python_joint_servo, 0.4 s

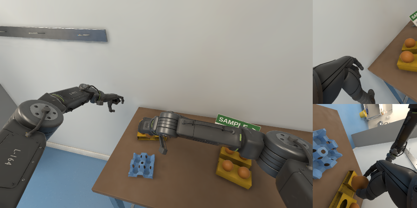R joints 77 19 -86 100 44 -54 -1, 546 82 124, 56 -9 -82, 16 99 0, 21, tips 12 16 105, 13 62 105, 5 38 53, -9 36 47, -18 36 42. L joints 93 28 -139 31 9 44 114, 727 285 110, 12 -27 -96, -84 48 -24, 38, tips 12 -5 96, 13 -74 97, 5 -37 63, -8 -34 56, -18 -33 50. Torso joints 733. Base. Camera 143 10 569, 81 8 -58, 10 -100 0
right.servo_j([1.344, 0.331, -1.508, 1.749, 0.760, -0.945, -0.020])
right.gripper.move(0.021)
right.move_thumb(0.012, 0.016, 0.105)
right.move_index(0.013, 0.062, 0.105)
right.move_middle(0.005, 0.038, 0.053)
right.move_ring(-0.009, 0.036, 0.047)
right.move_little(-0.018, 0.036, 0.042)
left.servo_j([1.624, 0.485, -2.431, 0.537, 0.164, 0.768, 1.985])
left.gripper.move(0.038)
left.move_thumb(0.012, -0.005, 0.096)
left.move_index(0.013, -0.074, 0.097)
left.move_middle(0.005, -0.037, 0.063)
left.move_ring(-0.008, -0.034, 0.056)
left.move_little(-0.018, -0.033, 0.050)
torso.move(0.733)
base.move(0.000, 0.000, 0.000)

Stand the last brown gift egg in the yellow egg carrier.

right.servo_j([1.303, 0.315, -1.491, 1.485, 0.714, -0.877, -0.022])
right.gripper.move(0.006)
right.move_thumb(0.013, 0.028, 0.102)
right.move_index(0.014, 0.051, 0.103)
right.move_middle(0.005, 0.037, 0.053)
right.move_ring(-0.009, 0.036, 0.046)
left.servo_j([1.626, 0.486, -2.431, 0.540, 0.163, 0.767, 1.985])
left.move_middle(0.006, -0.037, 0.063)
left.move_ring(-0.008, -0.033, 0.055)
left.move_little(-0.018, -0.033, 0.051)
